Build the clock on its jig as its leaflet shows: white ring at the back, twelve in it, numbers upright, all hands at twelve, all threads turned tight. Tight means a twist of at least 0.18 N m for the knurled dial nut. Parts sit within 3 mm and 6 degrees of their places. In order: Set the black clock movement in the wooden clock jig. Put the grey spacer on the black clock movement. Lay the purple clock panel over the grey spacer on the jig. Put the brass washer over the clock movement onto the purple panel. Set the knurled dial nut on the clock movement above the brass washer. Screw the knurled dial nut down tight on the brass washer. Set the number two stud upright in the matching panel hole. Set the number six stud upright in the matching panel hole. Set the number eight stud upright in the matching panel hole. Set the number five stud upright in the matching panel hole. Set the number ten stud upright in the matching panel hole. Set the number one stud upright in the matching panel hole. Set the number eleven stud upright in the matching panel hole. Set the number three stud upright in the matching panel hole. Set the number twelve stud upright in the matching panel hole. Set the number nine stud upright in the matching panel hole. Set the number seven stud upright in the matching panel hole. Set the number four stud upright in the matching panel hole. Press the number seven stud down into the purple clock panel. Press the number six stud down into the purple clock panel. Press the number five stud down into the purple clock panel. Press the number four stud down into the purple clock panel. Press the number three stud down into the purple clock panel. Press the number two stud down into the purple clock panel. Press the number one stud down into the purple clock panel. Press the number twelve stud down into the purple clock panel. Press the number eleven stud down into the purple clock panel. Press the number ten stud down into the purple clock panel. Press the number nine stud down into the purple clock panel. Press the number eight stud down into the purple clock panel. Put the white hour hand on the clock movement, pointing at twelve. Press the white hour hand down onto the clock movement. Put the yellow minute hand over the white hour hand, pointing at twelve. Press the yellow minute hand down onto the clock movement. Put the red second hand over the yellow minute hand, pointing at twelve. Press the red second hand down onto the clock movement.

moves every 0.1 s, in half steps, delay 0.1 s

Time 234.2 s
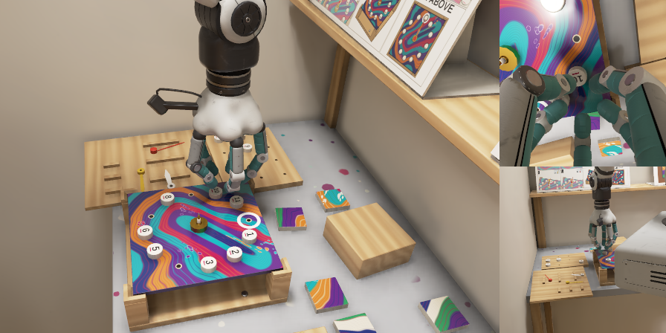C536 R496604386500600499579501561032t500476647i523492646m514519646r486519647l477492646e442460351

R511522622503484499500
R510522624503484499500
R511522622503484499500
R511522622502484501500
R510522620502484501500
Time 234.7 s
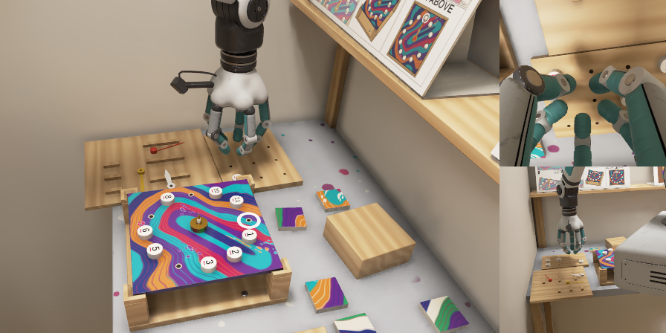C536 R499610420500600500569500572032t500476647i523492646m514519646r486519647l477492646e446474369

R508522610501484498500
R509522595501486498500
R505520564503490499500
R504516535
R500508513
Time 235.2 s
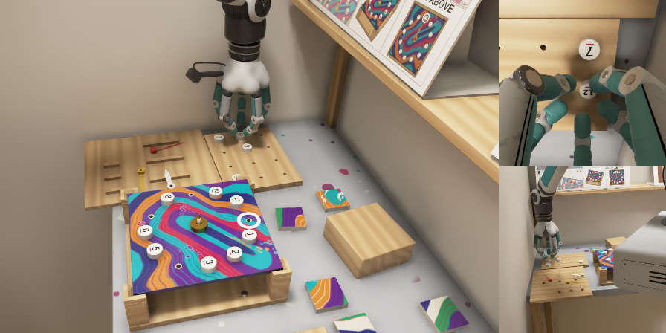C536 R501616445500600499560501580032t500476647i523492646m514519646r486519647l477492646e447493382

R501502503
hold
hold
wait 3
R497496496
hold
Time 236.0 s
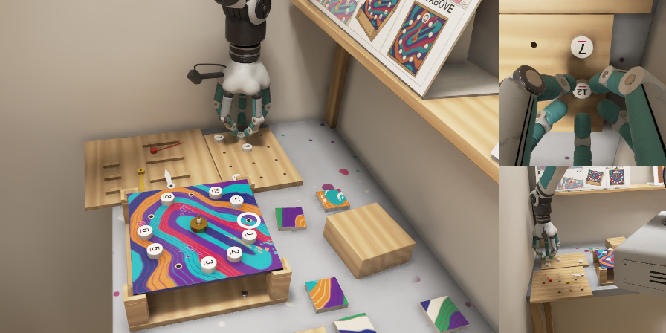C536 R502617446500600500560500580032t500476647i523492646m514519646r486519647l477492646e447495383

R499498497
hold
hold
R499508497500504500500t500503500i498501500m499498500r502498500l502501500
R499520497500508500500t500503499i497501499m498497499r502497499l503501499
R499526497500508500500t500507497i492503496m494492496r506492496l509503496
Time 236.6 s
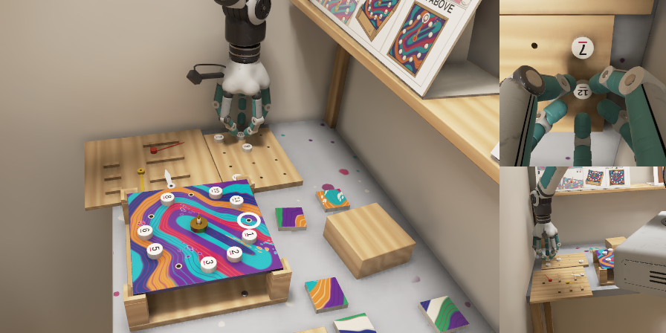C536 R501618446500600500561500580031t500477647i523492646m514519647r486519647l477493646e447495383

R500522500t500501500i499501500m499500500r501499500l501500500
R498512499t500502500i498501500m498498499r502498499l502501500
Rt500505498i494502497m496495497r504494497l506502497
Rt500497502i502499502m502502502r498503502l498499502
Rt500495502m503504502
